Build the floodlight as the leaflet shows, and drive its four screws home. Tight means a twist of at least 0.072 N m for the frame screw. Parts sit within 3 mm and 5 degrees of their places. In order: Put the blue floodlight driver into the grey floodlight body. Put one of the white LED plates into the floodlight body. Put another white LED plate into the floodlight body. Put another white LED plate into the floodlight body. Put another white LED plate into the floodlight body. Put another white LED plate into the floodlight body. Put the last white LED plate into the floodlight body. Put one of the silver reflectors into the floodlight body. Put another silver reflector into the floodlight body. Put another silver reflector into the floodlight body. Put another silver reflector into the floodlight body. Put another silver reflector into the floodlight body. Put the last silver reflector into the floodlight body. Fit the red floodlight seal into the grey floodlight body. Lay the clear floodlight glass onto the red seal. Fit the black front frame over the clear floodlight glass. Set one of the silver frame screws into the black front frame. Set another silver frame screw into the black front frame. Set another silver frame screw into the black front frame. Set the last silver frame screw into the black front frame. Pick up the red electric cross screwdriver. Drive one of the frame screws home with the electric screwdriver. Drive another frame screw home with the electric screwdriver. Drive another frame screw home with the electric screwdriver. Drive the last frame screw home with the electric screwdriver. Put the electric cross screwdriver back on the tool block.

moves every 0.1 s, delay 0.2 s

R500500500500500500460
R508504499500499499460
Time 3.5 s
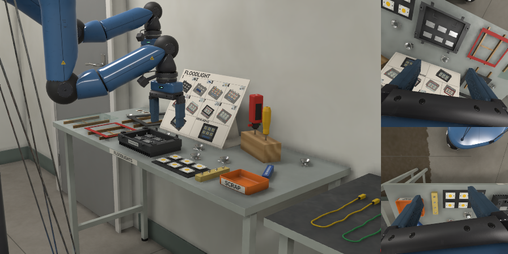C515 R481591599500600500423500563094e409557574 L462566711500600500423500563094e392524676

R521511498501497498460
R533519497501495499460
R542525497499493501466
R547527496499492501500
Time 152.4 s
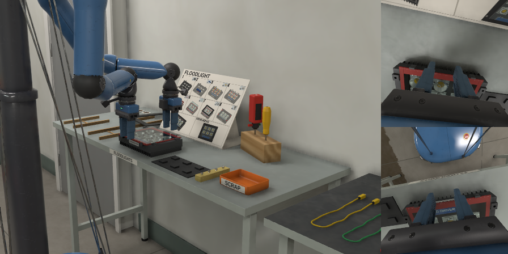C515 R438622680498600499436500577040e421559603 L478622713498600499564501423040e401549707

L500497500
hold
hold
hold
R509497501501487500540 L491500513500488499496
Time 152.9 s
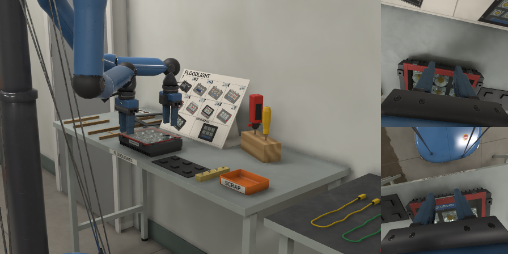C515 R438620680498600499436500577040e421559602 L478620713498600499564501423040e400550707

R518494501501474499540 L481500526500475499500
R520493501500470499540 L476501532500469499500
R520493501500469499540 L474501536500466499500
R521493501500468499539 L473502537501465499500
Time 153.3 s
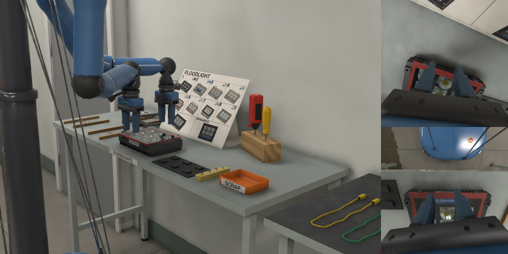C515 R445618680499600499412499548063e420559604 L470620724500600498588499453036e393553710

R521494500500468499500 L474501537501465500500
R522493500500468500500 L474501537501465500500
R522493501500468500500 L474501537501465499500
R521493501500468499500 L473502537501465500500
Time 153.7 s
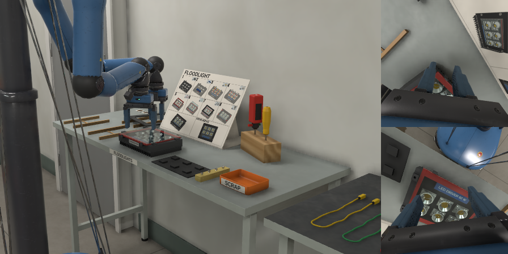C515 R455615680499600499400499500094e419560609 L458621741502600500600498506036e383556713

R520493501500468499500 L473501537501464500500
R520493501500468499500 L473501537502464500500
R521493501500468499500 L474501537502465500500
R521494500500468500500 L473501536501465501500
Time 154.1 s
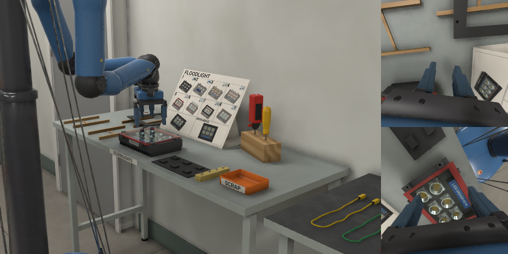C515 R464612681500600500412500453094e420561613 L446621758502600502582497558036e377558715

R521494500500470500500 L473501537501465501500
R520493501500476500500 L473501537502465501500
R517494501500483500500 L473501537502465501500
R510497500500491499500 L473501537501465501500
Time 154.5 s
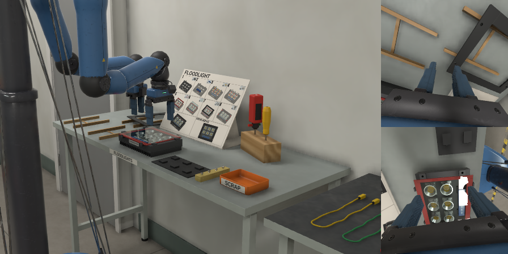C515 R473609681500600500438500421094e423561618 L433622774499600504540497592036e374558719

R503499500 L472501537501465501500
L472501536501465501500
L472501536501465501500
L473500537501465501500
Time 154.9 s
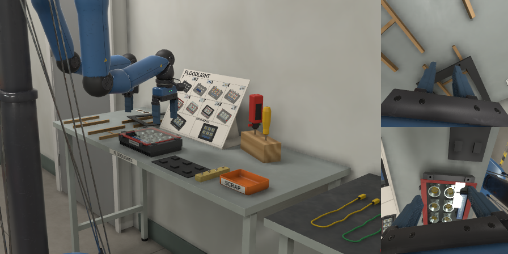C515 R475609681500600500442500418094e424561620 L421623791496600503486496599036e374557725

L473500536501465501500
L473501536501464502500
L474501535500466502500
L478500529500475501500
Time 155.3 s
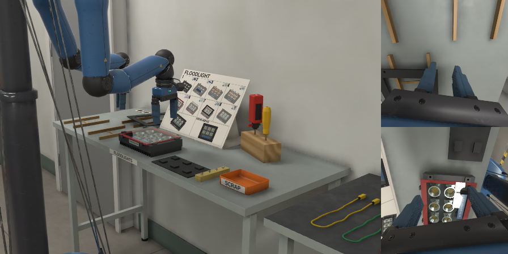C515 R475609681501600500442501419094e424561620 L410623805493600502442495581036e375553736

L484499521500484500500
L491499511501492500500
hold
hold
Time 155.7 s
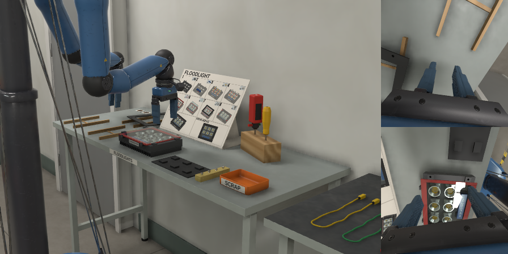C515 R475609681501600500442500419094e424561620 L403623815493600499421495562036e375549744

L501500500
hold
hold
hold
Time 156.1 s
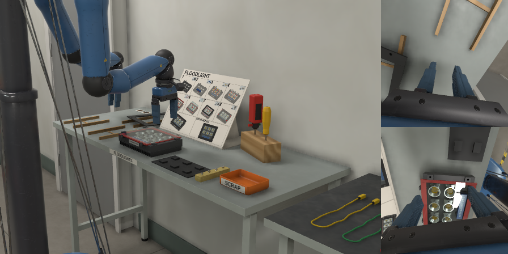C515 R475609681500600500442501419094e424561620 L403623815492600500422494562036e375549744

hold
B501502495
B504506482
B509510465
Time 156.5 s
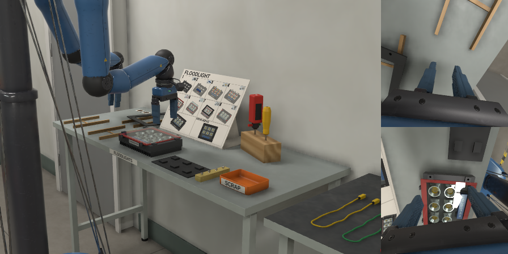C515 R475609681501600500441501419094e424561620 L404623815492600500422494562036e375550744

B512514451
B514517443
B514517443
B513515451
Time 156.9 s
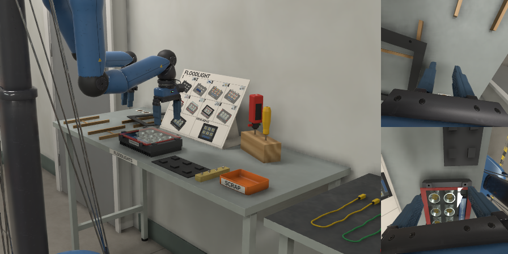C515 R479609673501600500429500429094e420561621 L431624817492600501433494574036e389550751

B509511464
L499498498500500500500 B504505481
hold
hold
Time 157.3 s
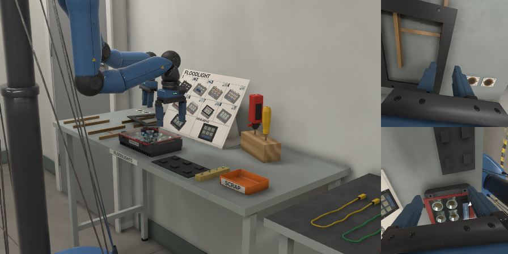C515 R481609669500600500423500436094e416561622 L446624817492600501440494580036e400549755

hold
hold
hold
hold
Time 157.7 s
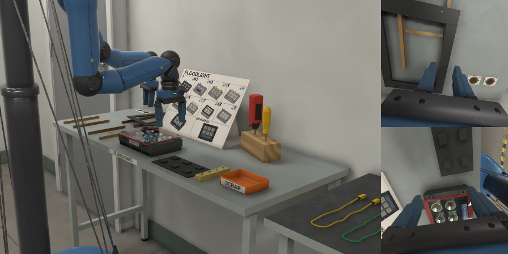C515 R481608668501600500423501436094e416561622 L445623816492600502440494580036e400549755

hold
hold
L499511499
L499523500
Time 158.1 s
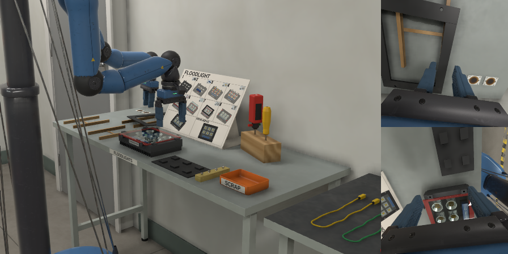C515 R481609669501600500423500436094e416561622 L445624816492600502440494580036e400549755

L499524501500499501500
L499519501
L500513500
L500508500
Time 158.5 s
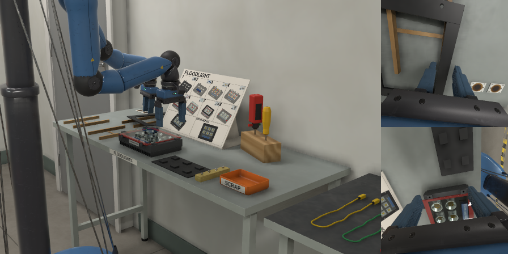C515 R481609669501600500423501436094e416561622 L445633816491600501439494579036e402547758

hold
hold
L499500500500500500478
hold
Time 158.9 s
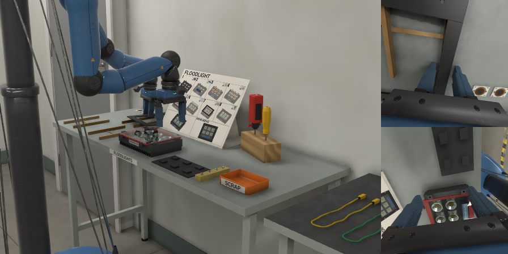C515 R481609669501600500423501436094e416561622 L445635816491600501439494579036e403547758

L500500500
hold
hold
hold
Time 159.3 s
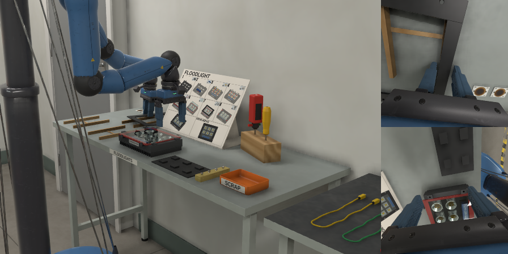C515 R481609669501600500423500436094e416561622 L445636816491600501439494579024e403547758

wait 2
L500498500500500499500
L500496500
L499493501500500498500
L499491502499500497500
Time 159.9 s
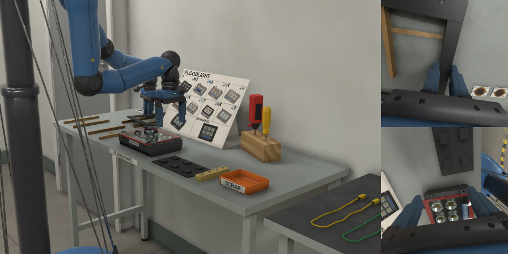C515 R481609669501600500423500436094e416561622 L445635816492600502439494579023e402547758

L498490501499500496500
L498488501499500496500
L498488502499500496500
L499489502499500497500
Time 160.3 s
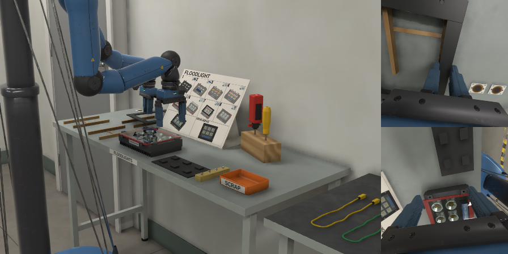C515 R481609669501600500423500436094e416561622 L444631817497600501439497579023e399549756

L499494501499500498500
hold
hold
L500498499
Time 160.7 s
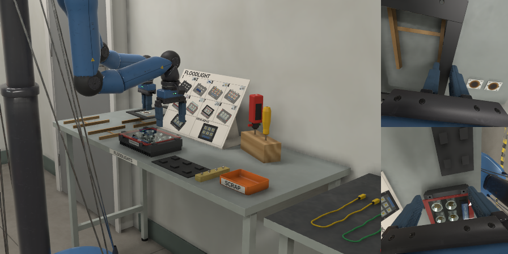C515 R481609669501600500423500436094e416561622 L444628818500600500439500579023e398550755

hold
hold
L496496499
L492493497499500499500
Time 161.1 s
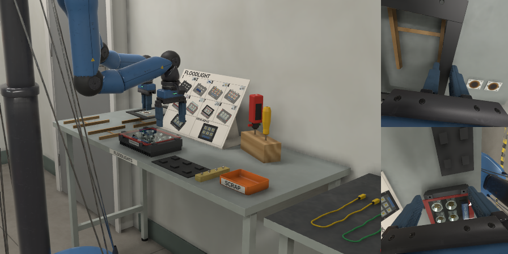C515 R481609669501600500423500436094e416561622 L444628818500600500439499579023e398550755

L488491495
L484490492
L480491489
L477493486
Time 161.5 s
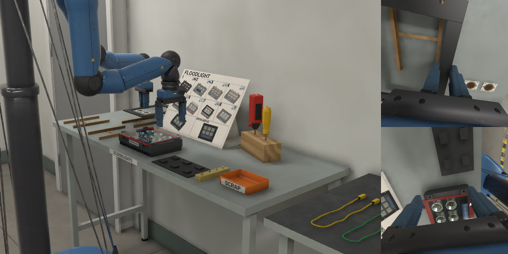C515 R481609669501600500423500436094e416561622 L439625816500600500439500579023e393553751

L474495483
L472497482
L472498481
L473497481
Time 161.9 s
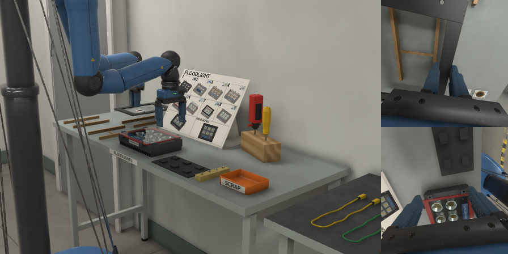C515 R481609669501600500423500436094e416561622 L427623809500600500439500579023e385558741

L474497479
L477497477500502500500
L483497473500507500500
L490498470499512500500
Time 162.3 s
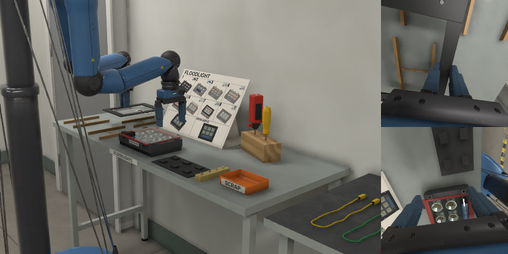C515 R481609669501600500423500436094e416561622 L415621798500600501442500581023e377560729

L499498469499514500500
L506498470499515500500
L511499472499516500500
L515499474499516499500
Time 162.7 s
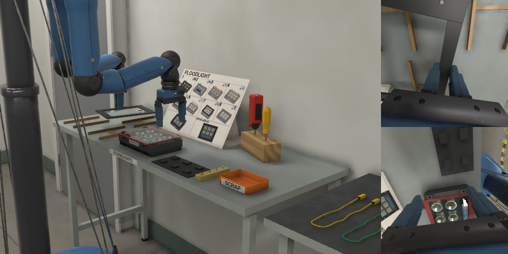C515 R481609669501600500423500436094e416561622 L415621786500600500458500591023e371561719

L517499476499515499500
L518499477499515500500
L520499477499515500500
L521499477499515499500
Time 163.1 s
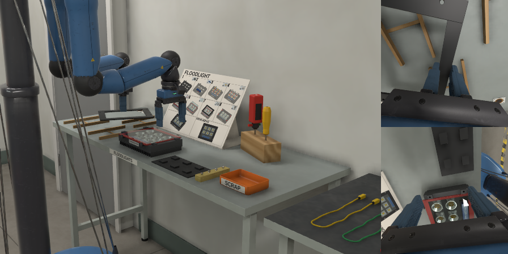C515 R481609669501600500423500436094e416561622 L422621775500600500482500598023e368561716

L521499477499516499500
L522499477499516499500
L522499477499515500500
L521499476499515500500
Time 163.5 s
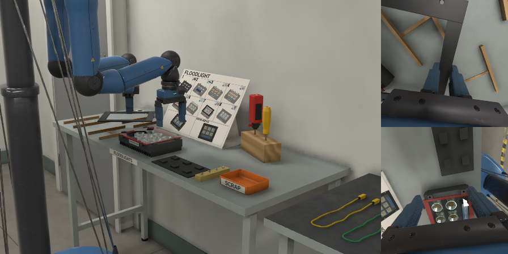C515 R481609669501600500423500436094e416561622 L431621765500600500506500600023e367561717

L521499475499516499500
L521499475499515499500
L520499474499515500500
L520499473499515500500
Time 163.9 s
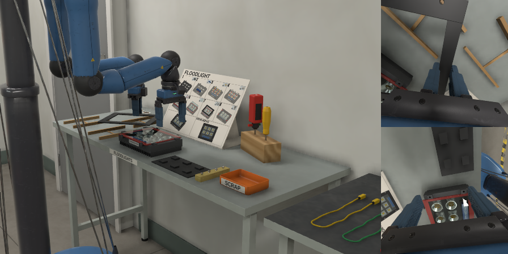C515 R481609669501600500423500436094e416561622 L441621754500600501530499595023e369561719

L520498473499514500500
L519499473499514500500
L519499473499514500500
L518499472499513500500
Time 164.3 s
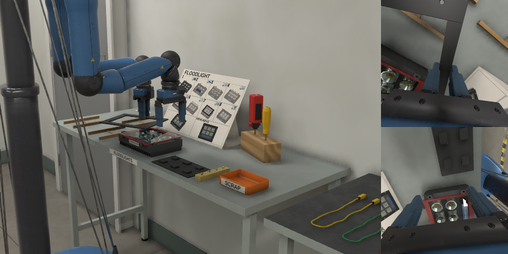C515 R481609669501600500423500436094e416561622 L450621742500600501551499586023e373561721

L518499472499512500500
L518500472499512500500
L518501472499511500500
L518501472499510500500
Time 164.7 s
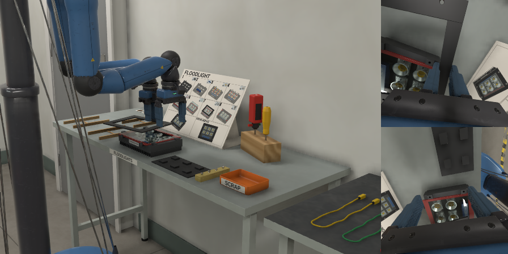C515 R481609669501600500423500436094e416561622 L459621728501600501568499573023e379561721

L518501472499508500500
L518502473499507501500
L517502476
L515502479499501500500
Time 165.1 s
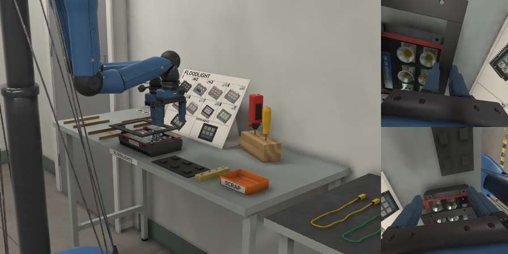C515 R481609669501600500423500436094e416561622 L468623716500600500577500564023e387560720

L511502484
L507501488
L504500493
hold
